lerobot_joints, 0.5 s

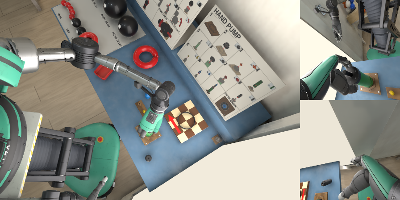R joints -36 -5 -18 139 -23 -72 107, 322 -115 941, 52 55 -65, 21 -82 -53, 96, tips 15 -12 123, 21 106 124, 4 106 125, -13 107 122, -28 104 102. L joints 42 34 -41 78 86 -93 -88, 447 160 941, 0 0 -100, 42 91 0, 56, tips 15 -10 124, 24 -81 126, 6 -81 125, -10 -43 56, -22 -42 51. Torso joints 386. Camera 474 12 1759, -3 30 -95, 100 10 0
{"right_j1.pos": -35.6, "right_j2.pos": -5.3, "right_j3.pos": -17.9, "right_j4.pos": 139.1, "right_j5.pos": -22.9, "right_j6.pos": -72.2, "right_j7.pos": 106.7, "right_grip.pos": 100, "right_thumb_x.pos": 15.0, "right_thumb_y.pos": -12.0, "right_thumb_z.pos": 123.1, "right_index_x.pos": 21.1, "right_index_y.pos": 105.7, "right_index_z.pos": 124.2, "right_middle_x.pos": 4.0, "right_middle_y.pos": 106.3, "right_middle_z.pos": 125.3, "right_ring_x.pos": -12.5, "right_ring_y.pos": 106.7, "right_ring_z.pos": 121.6, "right_little_x.pos": -28.1, "right_little_y.pos": 104.4, "right_little_z.pos": 102.2, "left_j1.pos": 41.5, "left_j2.pos": 33.9, "left_j3.pos": -41.5, "left_j4.pos": 78.1, "left_j5.pos": 85.6, "left_j6.pos": -93.1, "left_j7.pos": -87.5, "left_grip.pos": 58, "left_thumb_x.pos": 15.2, "left_thumb_y.pos": -9.8, "left_thumb_z.pos": 124.4, "left_index_x.pos": 23.8, "left_index_y.pos": -81.1, "left_index_z.pos": 125.5, "left_middle_x.pos": 6.1, "left_middle_y.pos": -80.8, "left_middle_z.pos": 125.3, "left_ring_x.pos": -10.1, "left_ring_y.pos": -43.2, "left_ring_z.pos": 55.8, "left_little_x.pos": -21.8, "left_little_y.pos": -41.7, "left_little_z.pos": 50.6, "t1.pos": 385.9}

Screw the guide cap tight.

{"right_j1.pos": -35.5, "right_j2.pos": -5.3, "right_j3.pos": -17.8, "right_j4.pos": 139.1, "right_j5.pos": -22.9, "right_j6.pos": -72.2, "right_j7.pos": 106.6, "right_grip.pos": 100, "right_thumb_x.pos": 14.9, "right_thumb_y.pos": -12.0, "right_thumb_z.pos": 123.1, "right_index_x.pos": 21.1, "right_index_y.pos": 105.6, "right_index_z.pos": 124.2, "right_middle_x.pos": 3.9, "right_middle_y.pos": 106.3, "right_middle_z.pos": 125.3, "right_ring_x.pos": -12.6, "right_ring_y.pos": 106.7, "right_ring_z.pos": 121.6, "right_little_x.pos": -28.1, "right_little_y.pos": 104.4, "right_little_z.pos": 102.2, "left_j1.pos": 23.0, "left_j2.pos": 44.2, "left_j3.pos": -32.0, "left_j4.pos": 102.8, "left_j5.pos": 67.9, "left_j6.pos": -65.4, "left_j7.pos": -32.9, "left_grip.pos": 66, "left_thumb_x.pos": 15.2, "left_thumb_y.pos": -6.8, "left_thumb_z.pos": 124.4, "left_index_x.pos": 23.8, "left_index_y.pos": -85.7, "left_index_z.pos": 125.6, "left_middle_x.pos": 6.1, "left_middle_y.pos": -86.1, "left_middle_z.pos": 125.3, "left_ring_x.pos": -10.0, "left_ring_y.pos": -41.1, "left_ring_z.pos": 61.4, "left_little_x.pos": -21.5, "left_little_y.pos": -40.2, "left_little_z.pos": 54.6, "t1.pos": 385.9}
